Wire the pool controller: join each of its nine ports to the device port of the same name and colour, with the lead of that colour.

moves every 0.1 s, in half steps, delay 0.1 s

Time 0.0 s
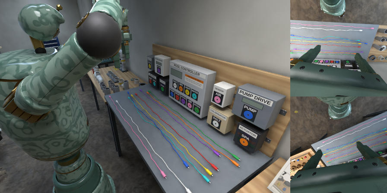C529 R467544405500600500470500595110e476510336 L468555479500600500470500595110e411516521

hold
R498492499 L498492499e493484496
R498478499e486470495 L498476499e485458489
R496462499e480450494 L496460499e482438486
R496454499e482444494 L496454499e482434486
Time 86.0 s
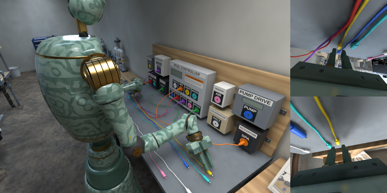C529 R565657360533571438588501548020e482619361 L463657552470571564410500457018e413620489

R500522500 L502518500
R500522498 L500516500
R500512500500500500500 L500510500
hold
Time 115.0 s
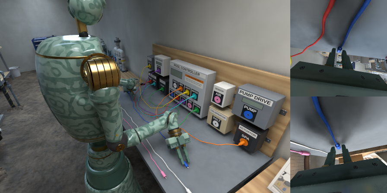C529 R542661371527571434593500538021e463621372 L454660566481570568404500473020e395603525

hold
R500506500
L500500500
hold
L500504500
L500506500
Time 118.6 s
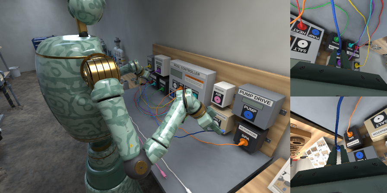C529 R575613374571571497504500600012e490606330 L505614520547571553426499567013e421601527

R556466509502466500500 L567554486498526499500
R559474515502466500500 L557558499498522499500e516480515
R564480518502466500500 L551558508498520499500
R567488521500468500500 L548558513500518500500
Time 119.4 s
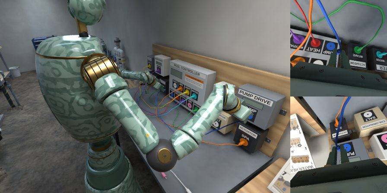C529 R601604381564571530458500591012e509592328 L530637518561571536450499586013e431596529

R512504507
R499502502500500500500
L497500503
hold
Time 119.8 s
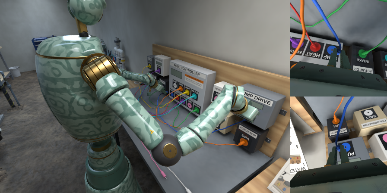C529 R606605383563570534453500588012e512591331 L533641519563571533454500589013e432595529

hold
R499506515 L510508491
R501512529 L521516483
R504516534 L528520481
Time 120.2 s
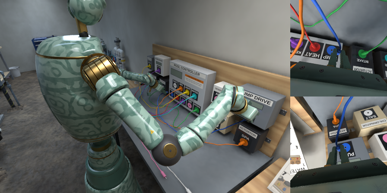C529 R606606384562571534453500588012e512592332 L534642519563571533453500588013e433596528

R508514533 L527518485
R510508524 L521510495e524496488
R514504515 L519502502500500500500
R517498510 L518498508
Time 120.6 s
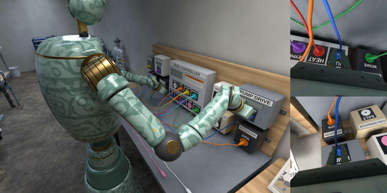C529 R608609391562571533453500588012e514593337 L540646516563571533453500588013e438597524

R517500510 L516500508
R517500510 L519498510
R519500512500500500510 L521498511500500498510
R517500510500500500507 L521498511501500498507
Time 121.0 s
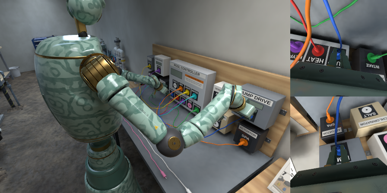C529 R610609392562571533453500588012e517593341 L542646517562572533453500588013e441595523

hold
hold
R493496496 L493496496
R484502492 L484502492
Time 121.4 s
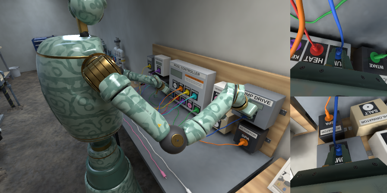C529 R613609394562571533453500588019e518592342 L545646519562571533453500588020e443595523

R474508488 L476508487
R467510483e473514473 L469510483
R469508481e474514475 L467508483
R479504489 L479506489
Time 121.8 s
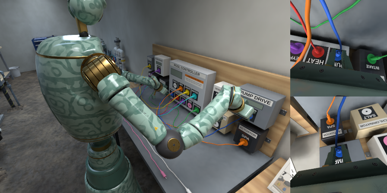C529 R608610391562571533453500588019e514594338 L541647516562571533453500588020e439597523

hold
R500500500
R500500500500500500490 L500500500500500500490
hold
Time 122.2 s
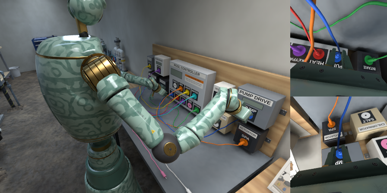C529 R606611390562571533453500588019e512595336 L538648515562571533453500588020e437598523

hold
hold
R502500500
R507500503 L505498503
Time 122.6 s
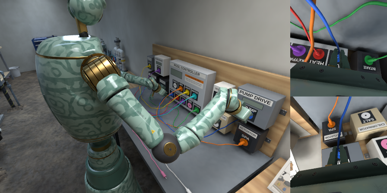C529 R606611390562571533453500588009e512595336 L538648515562571534453500588009e437598523

R512498505 L512498507
R514498509 L516498508
R519498512 L519498512
R526500514 L526498514
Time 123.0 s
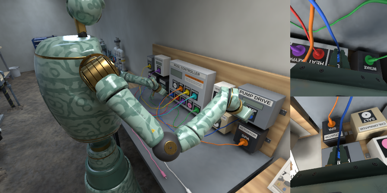C529 R606611390562571533453500588009e513595338 L539648515562571533453500588009e438598523

R528502516 L531498517
R524500515 Le516486500
hold
L526502514
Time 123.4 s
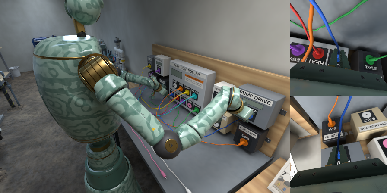C529 R607611391561573532453500588009e515594340 L540647516561572533453499588009e440597523

hold
hold
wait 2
R525498517503500495491 L526502514501502496491
hold
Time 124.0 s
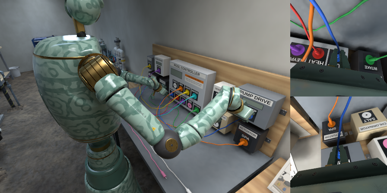C529 R607611391561573532453500588009e515594340 L540647516561572533453500588009e440596523

hold
R526498514 L526502514501500498500
R524498513505500495500 L524502513
R512498505 L512500505
R498498500 L498500500
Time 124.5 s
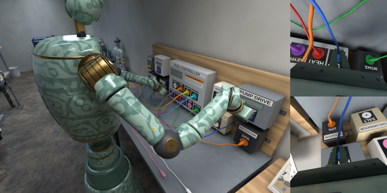C529 R607611391561573532453501588007e515594340 L540647516561572533453500588008e440596523

R496498499 L496500499
L496500499
hold
hold
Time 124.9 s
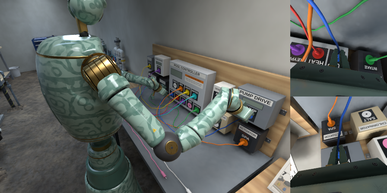C529 R607612391562571533453500588007e513594337 L540647516562571533453500588008e438597523

hold
R496498499500500500510 L498500499500500500510
R496498499500500500508 L497500497500500500507
hold
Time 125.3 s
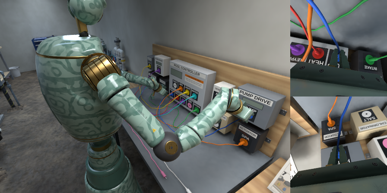C529 R607612391562571533453500588013e513594337 L540648516562570534453500588008e438597523

hold
R498496499500500500509 L496494499500500500509
R483476490500504500500 L482472492500496500500
R467456481500510500500 L466450485500490500497
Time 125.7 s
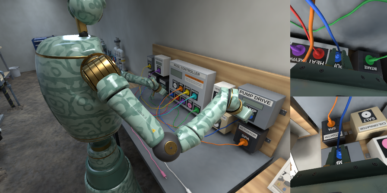C529 R607611390562571533453500588025e513594337 L539647515562571533453500588024e438597523

R452452470500518500500 L453438484500482500500
R440460463500524500497e471502466 L443436487500474500500e483514496
R435472458500530500500 L439438494500466500500
R430486455498534500500 L438440498502464500500
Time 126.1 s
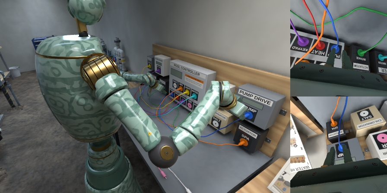C529 R597603385566571526464500593021e509594330 L530636512558571540443500582021e434599524

R429492453498536500500 L436444499502462501500
R429496451498536500500 L434444499500462502500
R429500451500536500500 L433448504500460500500
R431506453500536500500 L430456508502460500500e489542429
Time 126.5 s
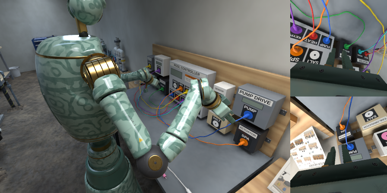C529 R582600375570571509488500599021e500596324 L517624512546571554424500565021e431606516

R435512452498536500500 L425468514502460501500
R437516451498536500500 L420476519502462501500
R439524451498536500500 L413488525502462501500e462540410
R441532450500536502500 L406500528502462501500e456534408
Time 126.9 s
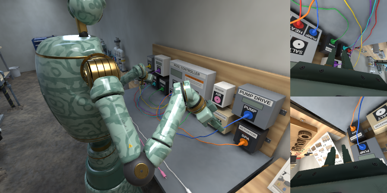C529 R569603366570570491513500599021e490600322 L501616515529571564409501541021e427615501

R445540451500538502500 L398510530502462501500e446526418
R447548451498538500500 L392516530502462501500e438518430
R450554454498536500500 L389522526500464502500e433514436
R454558455498536500500 L390528522500466502500e430508447
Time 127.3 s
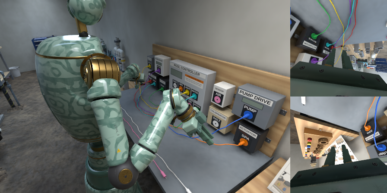C529 R559609357566571476535499594021e477605323 L484617521514571569402500519021e415621484

R459562458498536500500 L392534519502464501500
R461564464498536500500 L395540519502464501500
R462568468500536500500 L399550516502464500500
R464570471500534500500 L404560512500464500500e426488483
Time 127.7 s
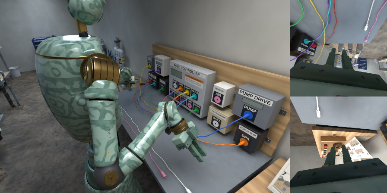C529 R549624347556571457561500580021e466609326 L459625526494571570400500491021e400621475

R467572473500534500500 L412566509500466500500
R470574476500534500500e478514528 L417572505500466502500
R470576478500534500500e484516528 L423578506500464502500
R473572480498532500500e488516529 L434576507500466500500
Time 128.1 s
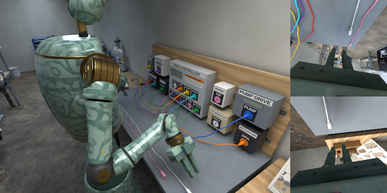C529 R542639341544571445579500562021e458612331 L440639528476571567406500466021e386618472

R483544488498522500500e493510522 L460550505500478500500
R493514497500508500500e498504509 L486518501
hold
hold
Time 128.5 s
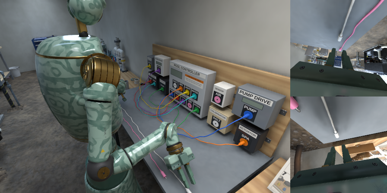C529 R538649338534570438588500548021e457614335 L431650529465570562413500451021e382617470

hold
hold
R502518500 L502516500
R502534500 L504532499
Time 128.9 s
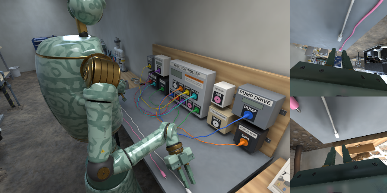C529 R538649338534570438587500548021e457614335 L431650529465571562413500451021e382618470

R502540500 L506538501500498500500
R502534500 L504536501
R500530500 L502530500e499500513
R498526500 L500526500
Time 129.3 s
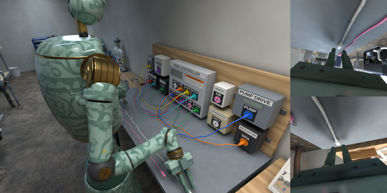C529 R539658338534570438587500548021e458614334 L432658529464571561413500450021e383618471

R498522500 L500522500
R500520500 L500520500
R500514500 L500512500
hold
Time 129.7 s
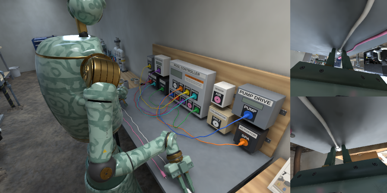C529 R539662338535570438587500549021e458613334 L432661529465570562413500450021e383618473

R500506500502500501479 L500508500498500500479
Re504496493
hold
hold
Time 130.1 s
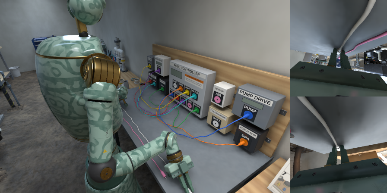C529 R539662338535571438587499549012e459613334 L433661529465570562413500450013e383618473

R497492503500496502500 L499494494498504500500
R492466510500488502500 L505468486498512500500
R492436520500478502500 L516440482500520500500e481494496
R497420530500474500500 L526426479500526500500e486494501
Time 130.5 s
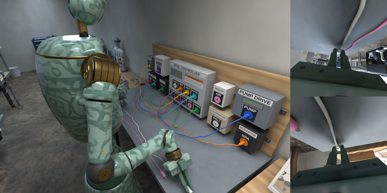C529 R538657340538571441584500554012e457612332 L433657528469571563410500456013e382617472

R509416539500470500500 L542422480500530500500e499500504
R522414548500464500500e519490483 L561418481500536500500e517506510
R529414555498462500500e532494486 L574418484500538500500e532512515
R532414558500460500500e540498495 L578418484500540500500e545514518
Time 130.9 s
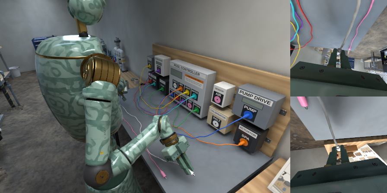C529 R540639349551571452569500573012e457610328 L443641523485571569402500478013e381617473

R535420562500460500500e546502502 L580422483500540500500e556516518
R536428565500460500500e553504508 L585426484500540500500e566514517
R539440571500462500500e560502512 L589434483500538500500e574512517
R545454578502462500500 L592442482500538500500e576508519
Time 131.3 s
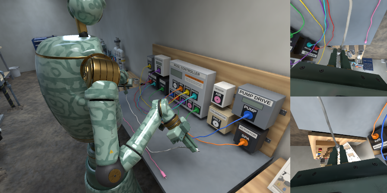C529 R547623362563571468545501589007e467610328 L460624520505571571400500507013e392620476

R549466585502460500500 L596448481500540500500e579504522
R552476588502460500500 L598456479498540500500e579500522
R553486592502460500500 L599462477498540500500
R553494594502460500500 L599464477500540498500
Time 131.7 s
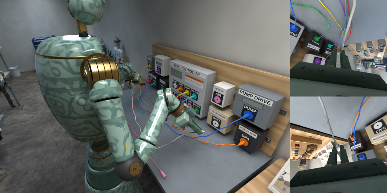C529 R557616380569571487518500598011e482610332 L481614515524571566406499534013e410621480

R555504592502460500500 L599466477500540498500
R558516587502460500500 L599468475498540499500e569484533
R555530575502462500500 L597476477498540499500e562480543
R552544564502466500500 L598486481498540499500e552476554
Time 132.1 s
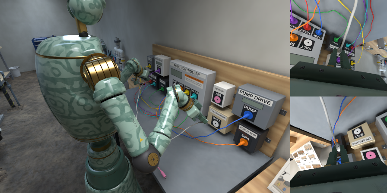C529 R569618399570571507490500600012e496606336 L502607510542571557420500560013e425619485

R549552552502470500500 L594500490500538500500e540472566
R545558541502474500500 L590516499500534498500e528468576
R541564534502476500500 L584532507498530499500e516468576
R540564530500476500500 L573542512498526499500e508470568
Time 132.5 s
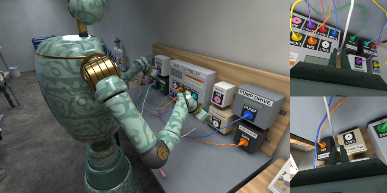C529 R579629409567571521470500595012e503603337 L522608508555570545438499579013e435613498

R539564528500478502500 L563548516498522499500e504472559
R539564528502478501500 L558550519498520499500
R529550520502484500500 L545540518498516499500
R514526509
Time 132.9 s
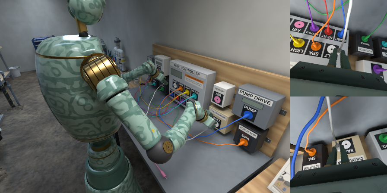C529 R588642416563571532455500589012e507601341 L535617511562571535451499587013e437607510

R500508502500498500500
R498500499 L496500499500500500500
hold
L500502502
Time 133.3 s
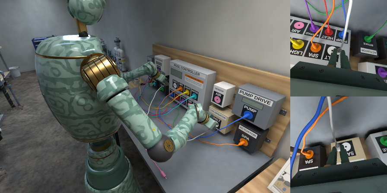C529 R589644416562571533453500588012e508601342 L537619511563571533453500588013e437606512

hold
hold
hold
R499502502 L501500498
R500508516494500510500 L513506493
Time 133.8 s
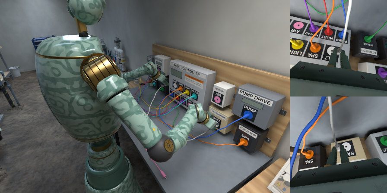C529 R589644416562571533453500588012e508601342 L537619512563571533453500588013e437606512

R501512529490500519500 L526512488
R502514536487500524500 L532514488
R504514534487500524500 L531512491
R508506527492500516500 L524506496
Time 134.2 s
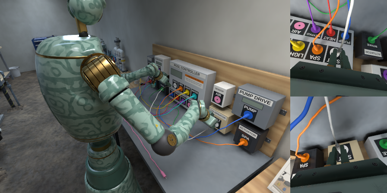C529 R589646421554579529453500588012e512601350 L542621510562571533453500588013e441605510

R512500518 L519502504
R515500511 L518498508
R518500508 L516498508
R519498510 L516498508
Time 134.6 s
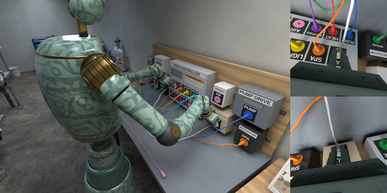C529 R592647425548584526453500588012e516599358 L546622510562571533453500588013e445603509

R517498510 L516498508
L514498507
R508498506
hold
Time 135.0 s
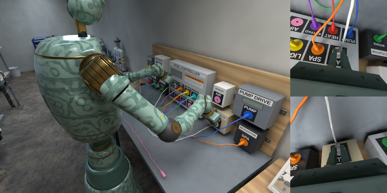C529 R594648426548584525454500589013e518598361 L548622511561572533453500588013e446602509

hold
R511498510
R515498511
R515498511
R512498509
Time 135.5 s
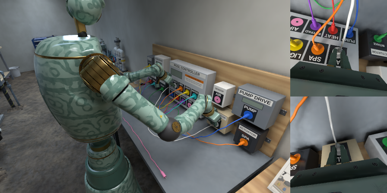C529 R595648426547585524454500589013e518598362 L548622511561572533453500588013e447602509

R503498503
R494498499
R491498498
hold
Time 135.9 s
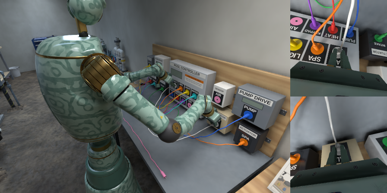C529 R595648427549584525454500589013e518599361 L549622512561572533453500588013e447602509

hold
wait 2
R496498501
R501498504500498502510 L504496501501500498510
R501498504500498502507 L504496501501500498507
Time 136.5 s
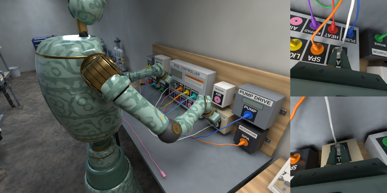C529 R595648426549583525454500589013e518599360 L549622512562571533453500588013e447602509

hold
L500500500
R498498499 L498500499
R490502494503502493500 L488502495
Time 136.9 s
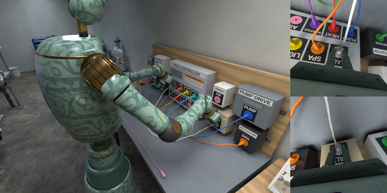C529 R595648427548584526453500588020e518598361 L550622512562571534453500588020e447602509

R483506488507502486500 L479504489
R476508485508500484500 L474506486
R476508487508500484500 L472506486
R476508487508500484500 L474506488e479510505
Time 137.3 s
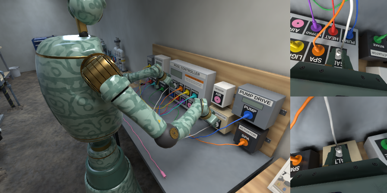C529 R592649425554579529453500588020e514601355 L546623510562571534453500588020e444604509

R477506489508500484500 L476506487
R486502493505500488500 L484504492
hold
R498500500
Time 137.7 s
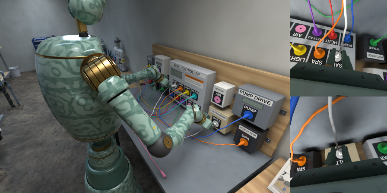C529 R588650423562572533453500588020e508604349 L542624508562571533453500588020e440606509

R498502500500500500490 L500500500500500500490
hold
hold
L500498500
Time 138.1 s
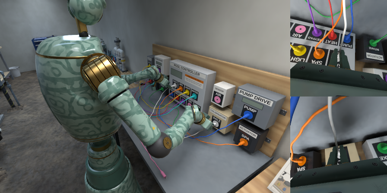C529 R587650423563571533453500588009e507605349 L541624507562571534453500588009e440606509

R500498500 L502498501
R507498503 L507498504
R514498505 L512500505
R514500509 L514500507
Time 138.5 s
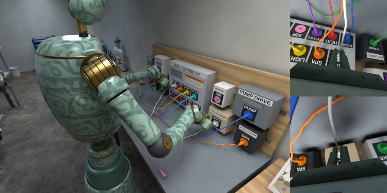C529 R588650423563571533453500588009e508604349 L542624508562571534453500588009e441606509

R516500508 L516498508
R521496511 L519498510
R524496513 L521498511
R522498513 L523498511
